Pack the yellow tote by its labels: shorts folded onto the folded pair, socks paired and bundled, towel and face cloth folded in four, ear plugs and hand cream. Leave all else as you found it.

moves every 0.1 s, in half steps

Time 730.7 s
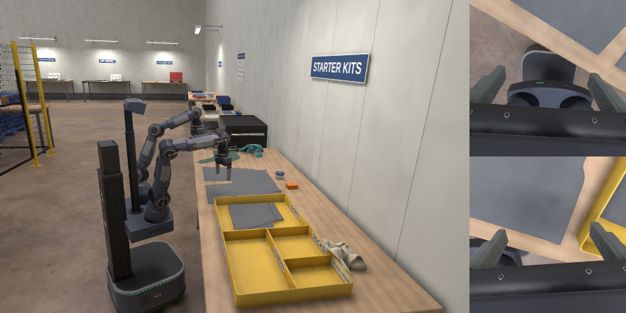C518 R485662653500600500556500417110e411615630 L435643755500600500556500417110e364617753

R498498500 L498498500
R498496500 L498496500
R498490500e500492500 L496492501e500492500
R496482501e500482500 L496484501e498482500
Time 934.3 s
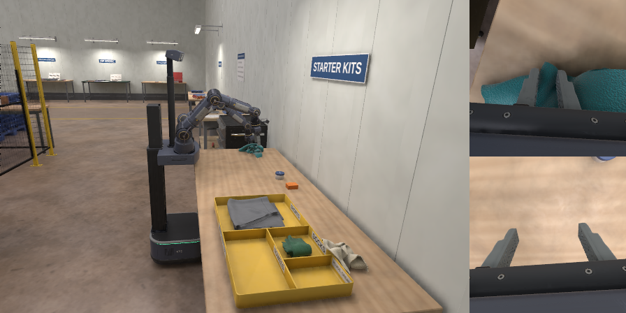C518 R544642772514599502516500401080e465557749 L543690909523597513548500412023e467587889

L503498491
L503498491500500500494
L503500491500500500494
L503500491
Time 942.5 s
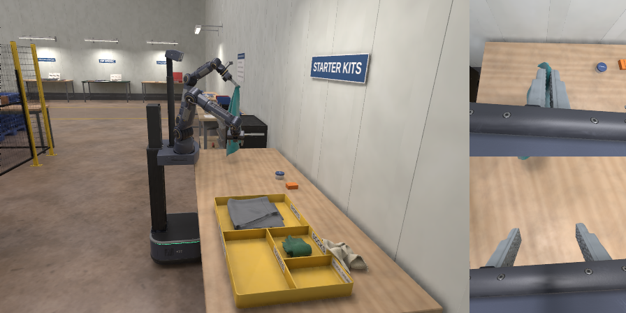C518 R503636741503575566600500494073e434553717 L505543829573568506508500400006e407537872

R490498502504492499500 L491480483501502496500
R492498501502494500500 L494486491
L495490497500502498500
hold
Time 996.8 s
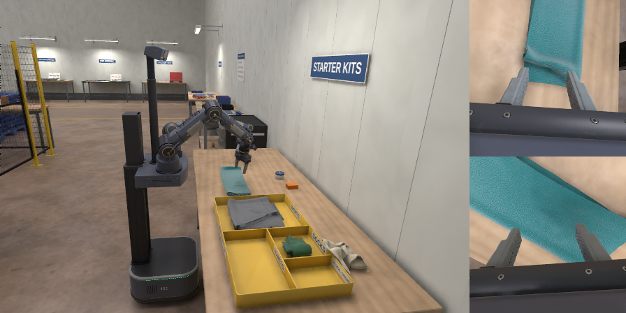C518 R510672708486598513562519424073e468566664 L512669791473574438411456486049e459599800

R480520538491530493500
R479524536491528493500
R479526536491528495504
R479530536493530495500
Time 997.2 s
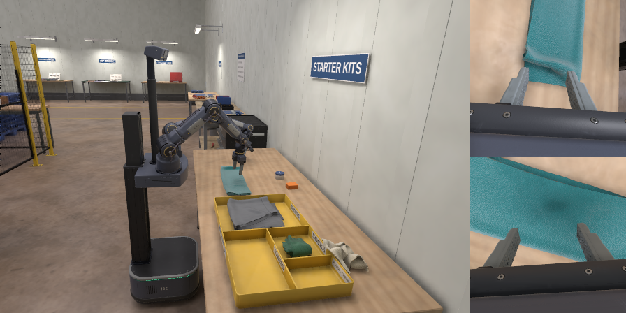C518 R506677716492599508543511411077e466565676 L512669791473574438411456486049e459599800

R477532536493530493500
R477532534491528493500
R481530531493526495503
R482526527495522495500
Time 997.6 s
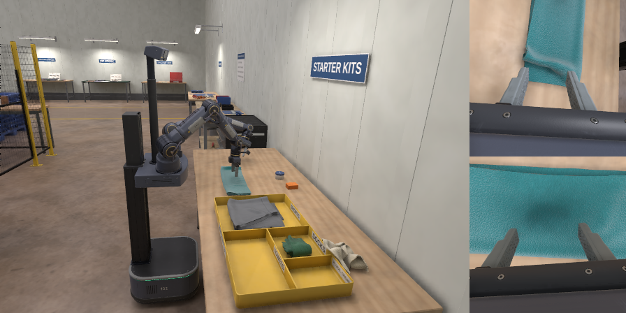C518 R502685724498600503523503403080e463567689 L512669791473574438411456486049e459599800

R485520521495516497500
R488514514496510499500
R495508507498506498500
R496502503500504498500
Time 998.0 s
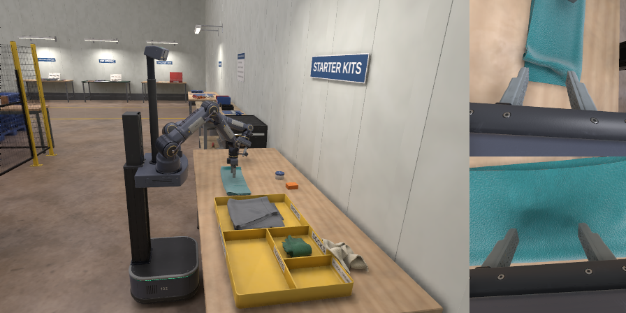C518 R500688728500600500514500401080e461569695 L512669791473574438411456486049e459599800

hold
hold
hold
R499506496
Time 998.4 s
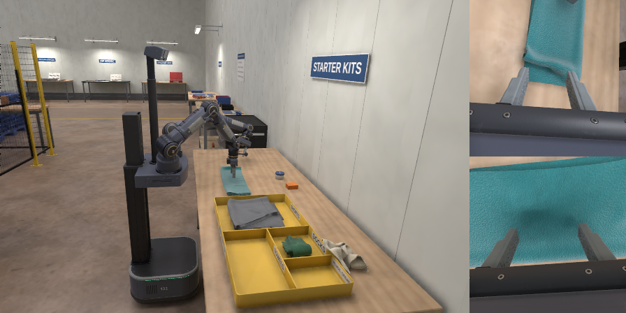C518 R500688728500600500513500401080e461569696 L512669791473574438411456486049e459599800

R498514498
R498518498
R500520498
R500522498
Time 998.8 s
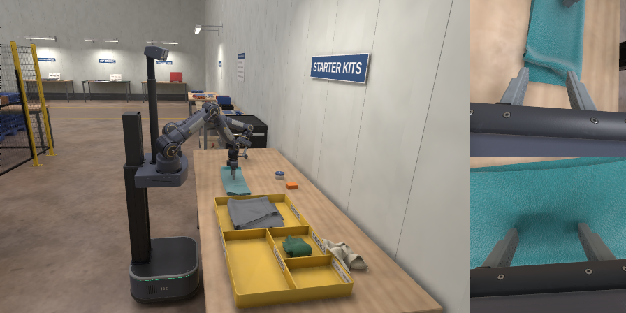C518 R500693728500600500513500401080e462571697 L512669791473574438411456486049e459599800

R498520498
R498518498
R498514498
R497510496
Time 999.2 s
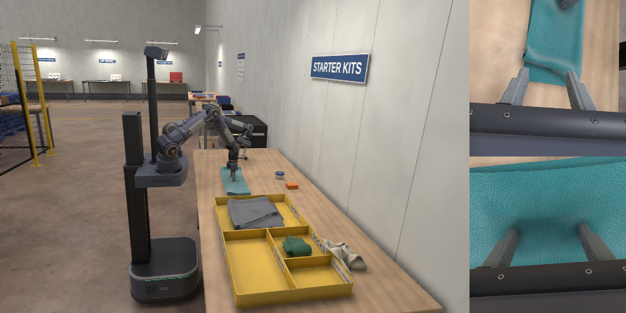C518 R500696728501600500513500401080e464574698 L512669791473574438411456486049e459599800

hold
hold
R497506496500500500492
R497506496500500500490
hold
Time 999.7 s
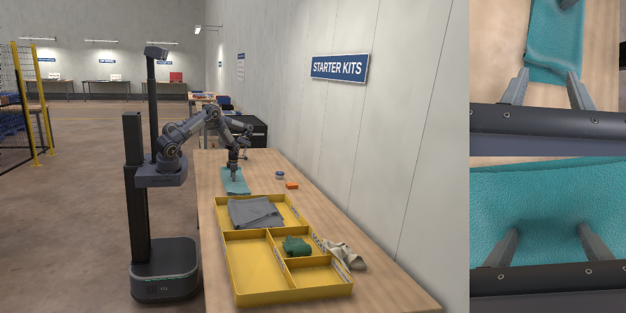C518 R500696728501600500513500401080e464574698 L512670791473574438411456486049e459599800

hold
R497506496500500500496
hold
hold
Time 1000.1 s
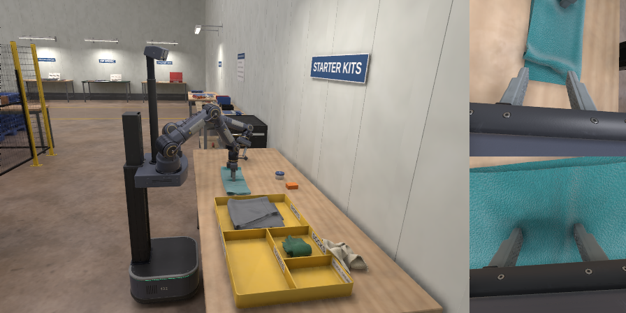C518 R500696728501600500513500401068e464574698 L512669791473574438411456486049e459599800

R497506496498500502490
R497506496498500502490
R497506496500500500504
hold
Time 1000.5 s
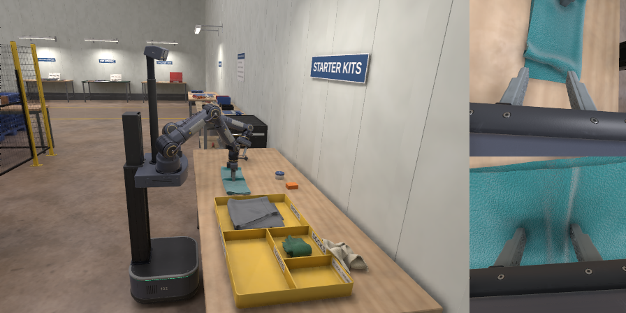C518 R500696728500600500513500401059e464574698 L512669791473574438411456486049e459599800

R497506496500500500496
hold
hold
hold
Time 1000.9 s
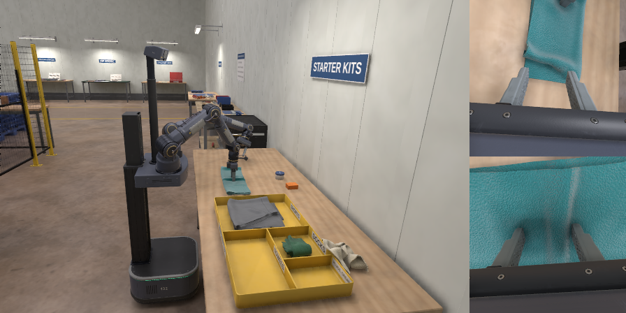C518 R500696728500600500513500401061e464574698 L512669791473574438411456486049e459599800

R497506496500500500492
hold
R497506496500500500494
hold
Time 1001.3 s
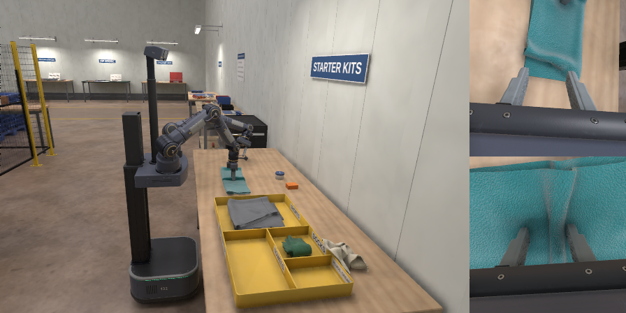C518 R500696728500600500513500401049e464574698 L512669791473574438411456486049e459599800

R497506496498500500493
hold
R495506497500500500493
hold
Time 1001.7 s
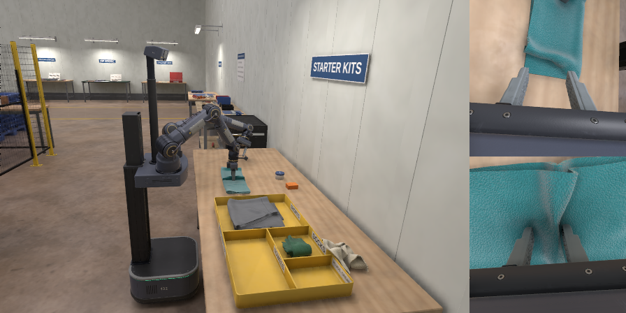C518 R500696728501600500513500401037e464574698 L512669791473574438411456486049e459599800

R497506494500500500493
hold
R497506494500500500493
hold
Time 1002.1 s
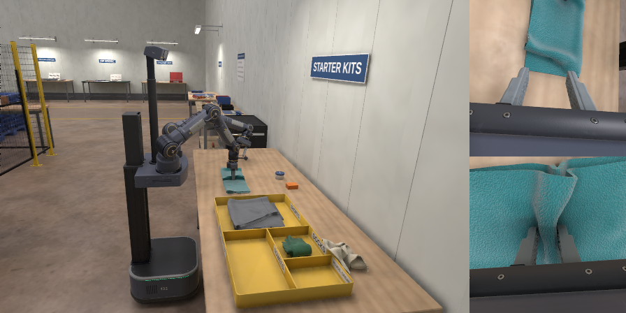C518 R500696728501600500513500401025e464574698 L512669791473574438411456486049e459599800

R497506496498500502493
hold
R495506497500500500490
R495506497500500500490
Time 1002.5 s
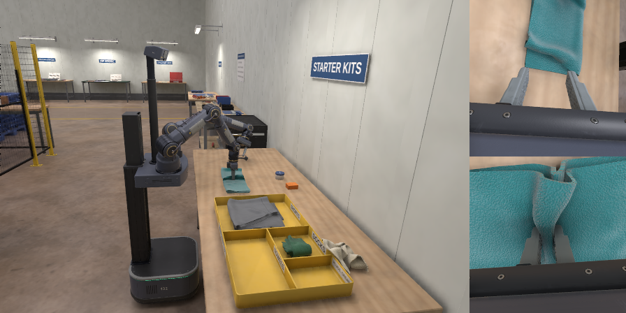C518 R500696728500600500513500401015e464574698 L512669791473574438411456486049e459599800

R497506496500500500493
R497506496500500500493
R497506496500500500493
hold
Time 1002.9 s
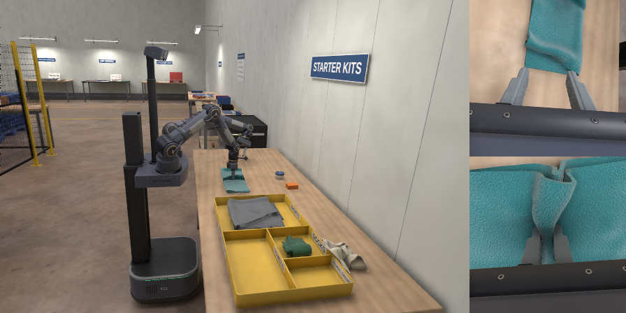C518 R500696728501600500513500401013e464574698 L512669791473574438411456486049e459599800

R495506497500500500493
R495506497500500500493
R497506496498500500493
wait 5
R495502497
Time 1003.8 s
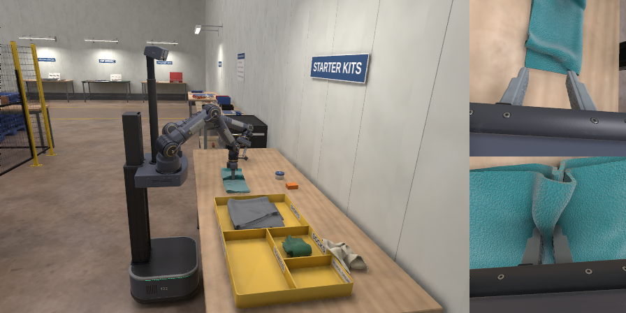C518 R500696728501600500513500401013e464574698 L512669791473574438411456486049e459599800

R495496497
R497486496
R497474496
R498462498
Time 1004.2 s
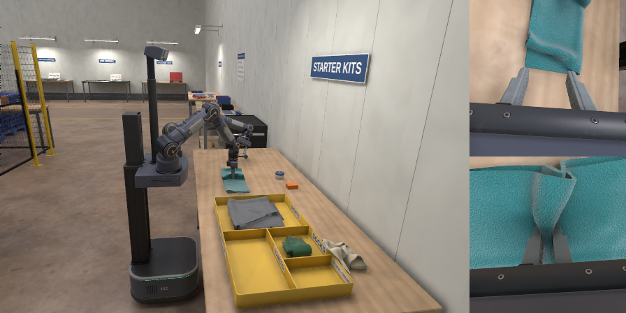C518 R500692728500600500513500401012e462572697 L512669791473574438411456486049e459599800

R498452498
R498444498
R498444498
R500444498
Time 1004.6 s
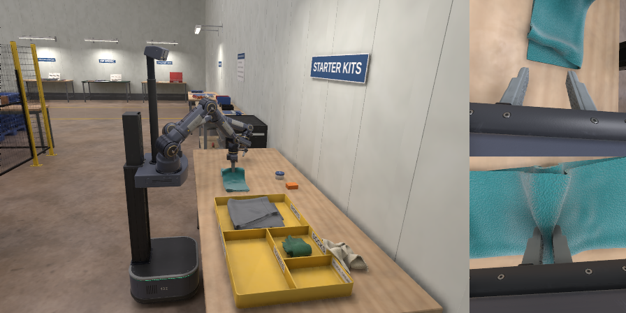C518 R500680728501600500513500401012e458565694 L512669791473574438411456486049e459599800

R500446498
R498444498
R497444496
R497444496
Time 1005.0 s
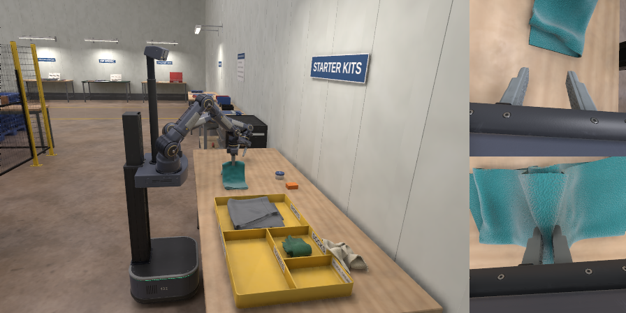C518 R500668728501600500513500401012e454559690 L512669791473574438411456486049e459599800

R497444496
R497442496
R495444495500498500500
R495442493
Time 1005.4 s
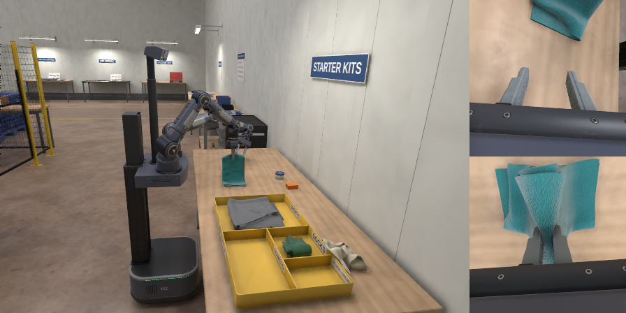C518 R499655727501600500514500401012e449553686 L512669791473574438411456486049e459599800

R495444493
R494446491
R492448491
R492448489
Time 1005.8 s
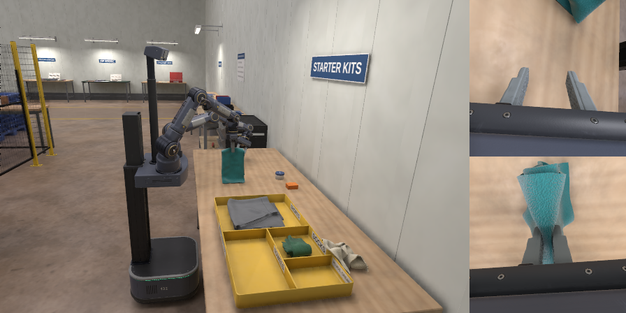C518 R498644726501600500514500401012e445549681 L512669791473574438411456486049e459599800

R492448487
R491450481
R488452478500498500500
R485454472
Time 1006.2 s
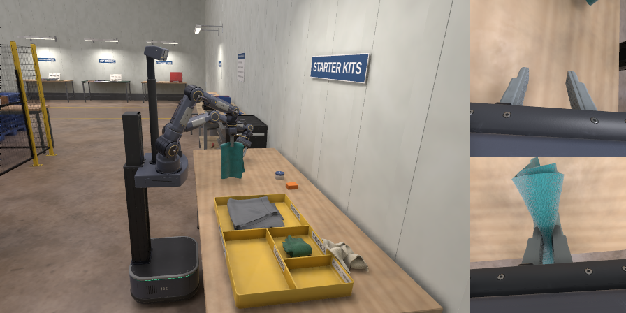C518 R496633722501600500515500401012e440545676 L512669791473574438411456486049e459599800

R485454468
R484458466
R484460466
R485466470
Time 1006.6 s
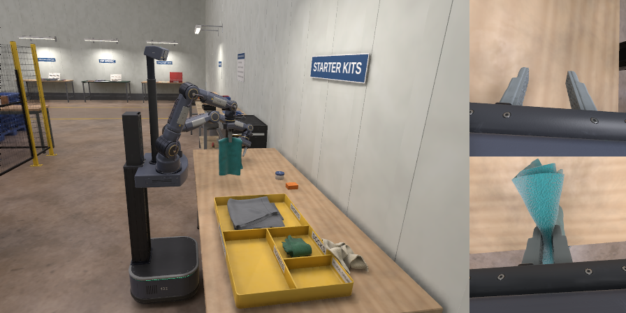C518 R493624715501600500515500401012e435542669 L512669791473574438411456486049e459599800

R488474476
R491484483
R494490489
R497494494
